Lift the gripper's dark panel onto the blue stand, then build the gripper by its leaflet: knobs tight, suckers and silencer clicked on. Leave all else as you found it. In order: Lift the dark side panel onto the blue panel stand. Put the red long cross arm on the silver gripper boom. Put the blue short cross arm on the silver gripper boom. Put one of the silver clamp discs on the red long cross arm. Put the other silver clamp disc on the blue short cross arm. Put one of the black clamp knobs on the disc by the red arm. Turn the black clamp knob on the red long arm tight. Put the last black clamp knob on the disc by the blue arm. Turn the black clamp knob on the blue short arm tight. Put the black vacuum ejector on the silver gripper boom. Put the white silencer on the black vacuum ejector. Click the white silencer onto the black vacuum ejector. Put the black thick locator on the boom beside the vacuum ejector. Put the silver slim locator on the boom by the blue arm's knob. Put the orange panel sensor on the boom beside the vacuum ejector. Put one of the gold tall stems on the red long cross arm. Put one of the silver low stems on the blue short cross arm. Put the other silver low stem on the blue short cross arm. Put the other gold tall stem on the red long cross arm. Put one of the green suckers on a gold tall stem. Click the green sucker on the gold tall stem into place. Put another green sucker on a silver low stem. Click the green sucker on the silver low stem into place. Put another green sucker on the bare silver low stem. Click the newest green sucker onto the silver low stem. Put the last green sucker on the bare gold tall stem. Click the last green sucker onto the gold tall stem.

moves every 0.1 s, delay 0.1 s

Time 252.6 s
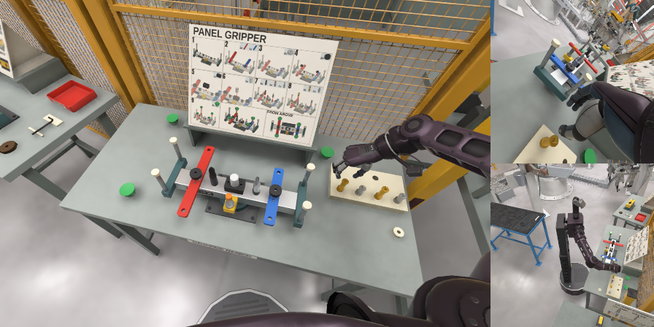C555 R575639337499600500401499513034t512516604i520563606m505563606r492534555l482533550e606565279 E492555

R505520506
R500506501
hold
hold
hold
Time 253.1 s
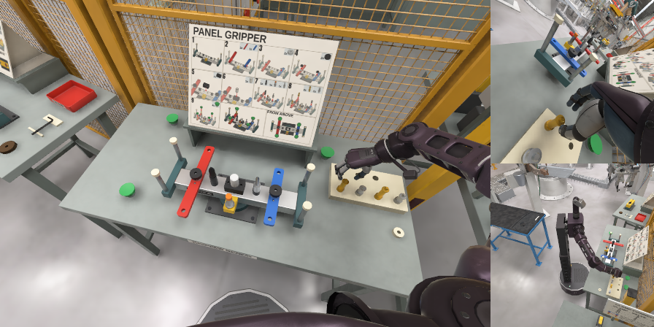C555 R579648341500600500401500515034t512516604i520563606m505563606r492534555l482533550e602571283 E492555

hold
R498513500t500505501i500494500m500494500
R498526501501500500500
R498533501t500505500i500494500m500494500
R498529500t500506500i500494500m500494500
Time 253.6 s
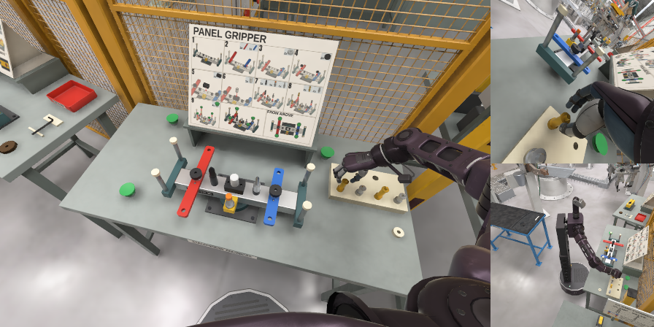C555 R579654341500600500401500515025t512520605i520557606m505558606r492534555l482533550e600574285 E492555

R498519499t500506500i500494500m500494500
Rt500505500i500494500m500494500
Rt500500499i500494500m500494500
R499499499i500494499m500494499
Ri499493499m500494499
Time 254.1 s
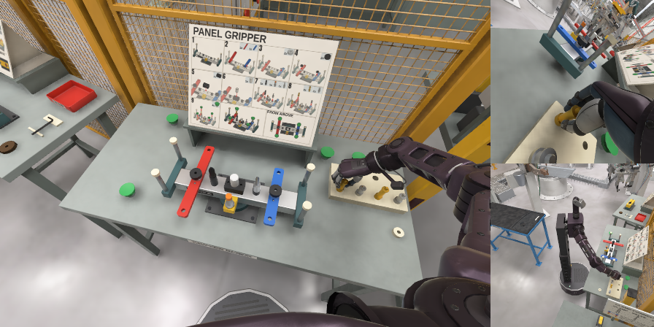C555 R579661341500600501401500515012t512524605i521549606m505549606r492534555l482533550e596579286 E492555

Ri499498500m500494500
Rt501502500m500499500
Rt501508499i499498499m500499499l500500499
Rt501512497i499496498m500498497r500500497l501500498
hold
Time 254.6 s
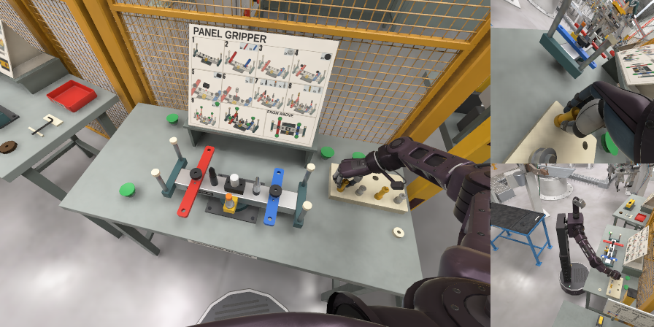C555 R579661341500600501401500515010t512524604i520547606m505546606r492534555l482533550e596579286 E492555

Rt501511498i499493498m500495498l501500498
Rt501509498r500500498l500500498
Rr500500498l500500498
Rt501510497m499495498r500500498l500500498
R499496499
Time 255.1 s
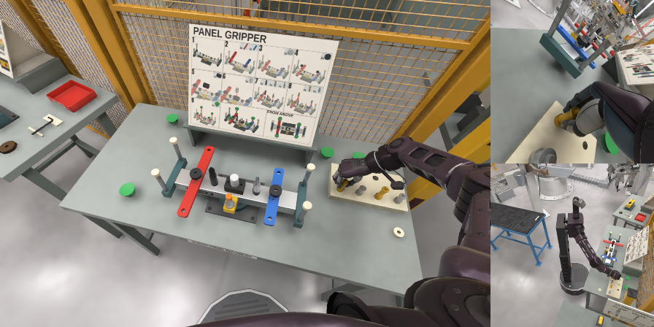C555 R579661341500600501401500515009t512524605i520546606m506545605r492534551l482533547e596579286 E492555

R499476499r500500498l500501498e512482495
R497455498e521468490
R489443493
R479445487500499500500t501512496i498493497r500501498l500501498
R467455480500497500500t501514496i498492497m500495497
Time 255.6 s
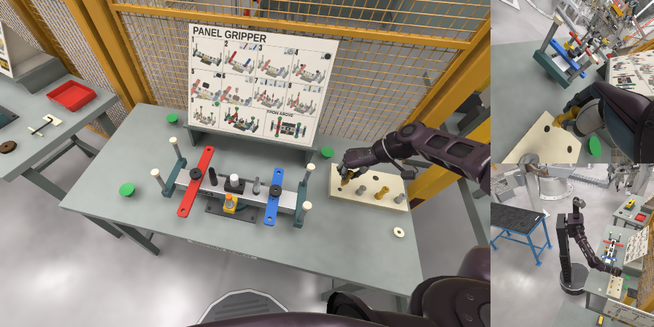C555 R577647340500600501401500515008t512525604i520546606m505545605r492533549l482534544e602569282 E492555

R458466476500497500500m500494497
R450479474499497501500r500501499
R446488474499497501500
R445495474500496501500r499501500
R444498476500496501500e495502509
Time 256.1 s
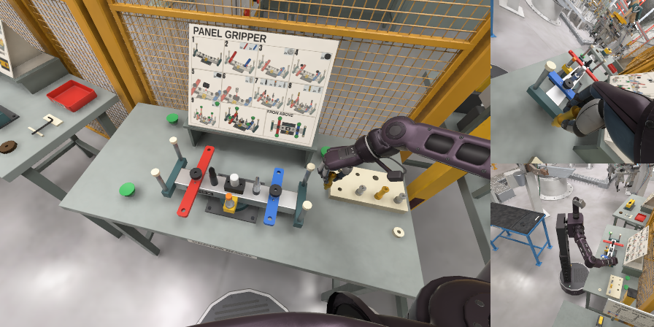C555 R555632328500600501401500510008t512525604i521546606m506545605r492535547l482535543e608562276 E492555

R442499477500496501500e490503517
R442499480500496501500
R441499482500496501500
R441500484500497500500
R439499486500497500500
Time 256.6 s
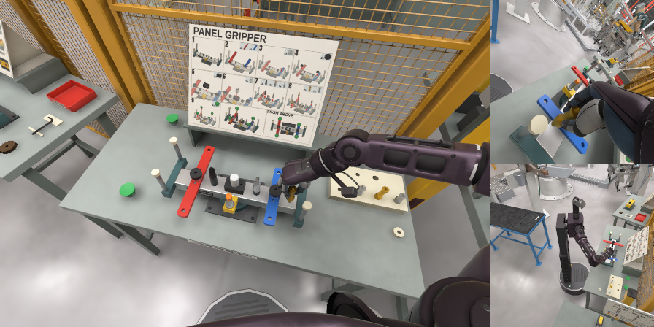C555 R527632318499600501400499503008t512525604i521546606m506545605r491535547l482535543e603564284 E492555

R439499488500496500500
R439499491500496501500e462511535
R440500493500497501500
R439499495500497501500
R439499496500497500500
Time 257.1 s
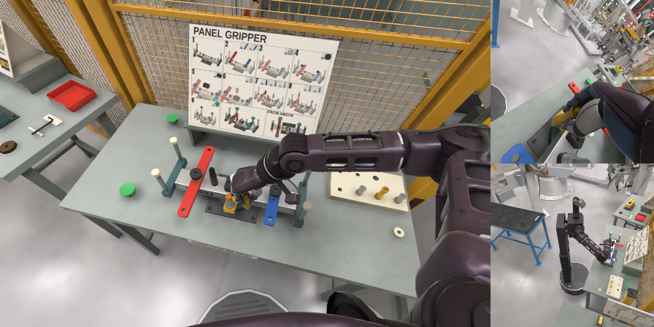C555 R497632313499600501400499498008t512525604i521546606m506545605r491535547l482535543e586570301 E492555

R440499499500497500500
R439500501501496501500
R440501504501496501500
R441504505501497501500
R450511505500498500500
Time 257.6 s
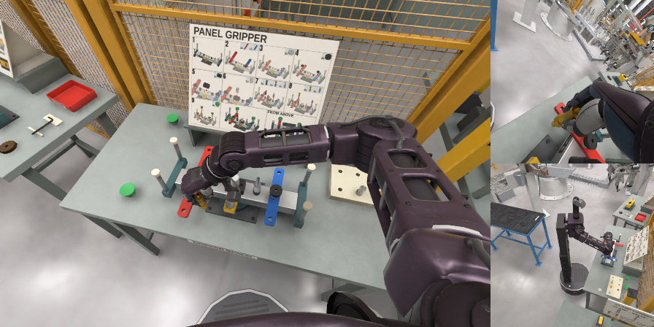C555 R468633314499600501400499491008t512525604i521546606m506545605r491535547l482535543e559576312 E492555

R462518504500498500500e461509502
R479515503
hold
R500501500t503513496r500501500
R501500499501500501500
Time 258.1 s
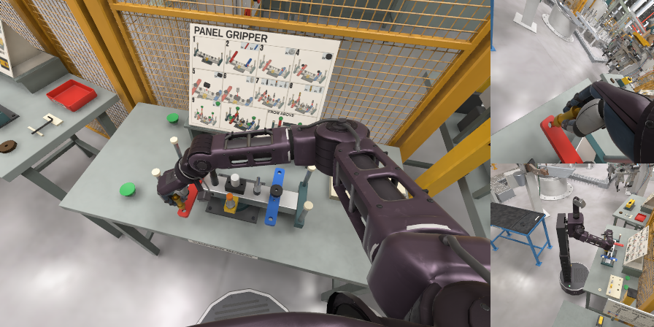C555 R455638315499600500401499489008t512525604i521546606m506545605r491535547l482535543e543580313 E492555

hold
hold
hold
R500502500500500503500
R501505500500500506500
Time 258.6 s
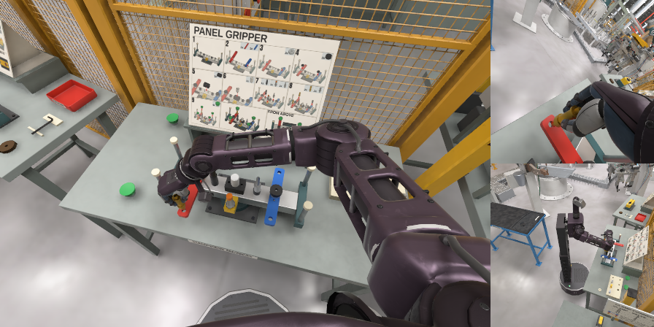C555 R455638316498600501401498489008t513525604i521546606m506545605r491536547l482535543e543580313 E492555

R502505499500500506500
hold
hold
hold
hold
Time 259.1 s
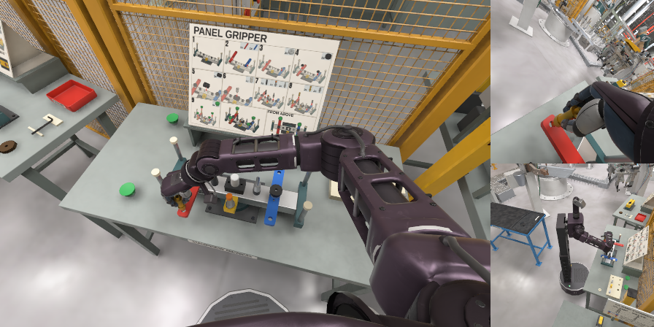C555 R456640316492600501401492489008t513525604i521546606m506545605r491536547l482535543e546582312 E492555

R499501499500500499500t501513496i498491496
R498502498
R498504498
R499505499
R500504499
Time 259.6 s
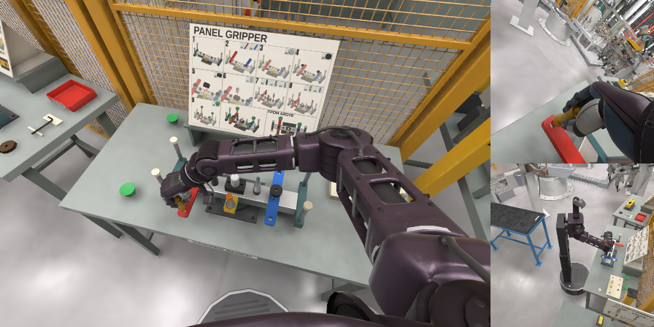C555 R455641315492600501401493489008t512525604i521546605m506545605r491536547l482535543e545583312 E492555

hold
R499500499
hold
hold
hold
R499504498
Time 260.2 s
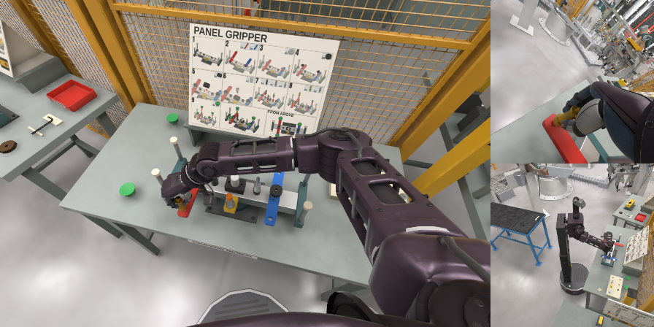C555 R455642316492600501401492489008t512525604i521546605m506545605r491536547l482535543e545583312 E492555

R500508498
R500511499
R499510500
R499507499
hold
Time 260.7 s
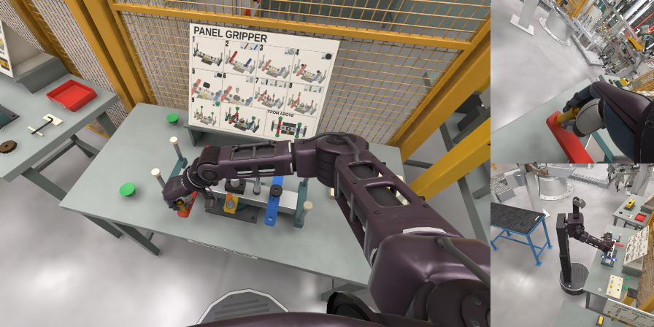C555 R455646316492600501401493489008t512525604i521546605m506545605r491536547l482535543e544586311 E492555

hold
hold
hold
R499501499t501507499i498496499m499497499
Rt500499500i500499500m500499500
Rt500498500i500502500m500502500
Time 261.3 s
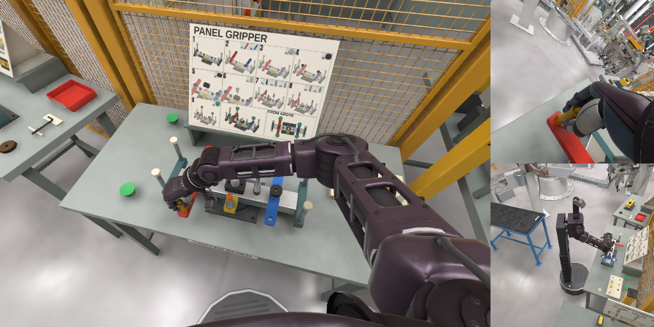C555 R455646316492600501401492489008t512525604i521546606m506545605r491536547l482535543e544586311 E492555

Rt500496500i500504500m501504500
Rt500490499i500514499m500515499r500500501l500500501
Rt501490500i500516499m500519499r500500503l501498502
Rt501496500i499511499m499513499r500499504l500498504
Ri499504500m500504500r500497504l500499503
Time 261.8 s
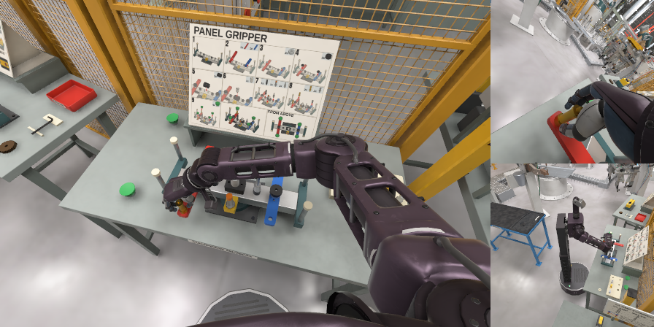C555 R455647315492600501401493489030t512516604i521558605m506558605r491536548l482534544e544586310 E492555

Rt500502500r500498504l500500502
Rr500499504l501500501
Ri499500500l501500501
R500499499l500500501
R500486499l500500501
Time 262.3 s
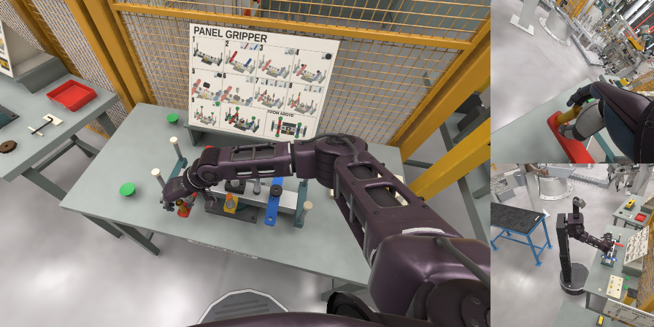C555 R455647315492600501401493489033t513516604i521562605m506562605r491534554l482533547e544586310 E492555

R500465500l500500501
R510454501500501499500l500500501
R528460504499503499500l500500501e532474506
R545473506499505499500e544478500
R555484508499506499500l501500501
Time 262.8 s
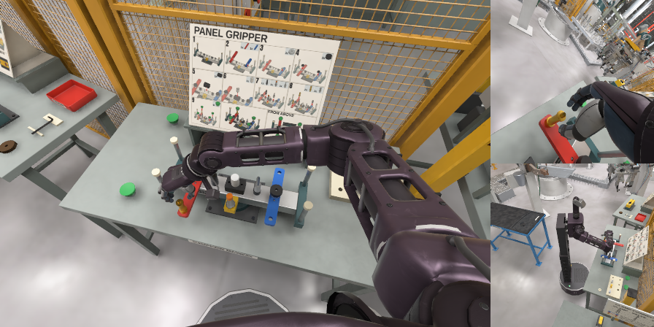C555 R458634316493600501401493490033t513516604i520562605m506562605r491534555l482533549e551578313 E492555

R558491507500506499500
R558494508500506499500
R557496508500506499500
R557497508499507498500
R558497508499507498500
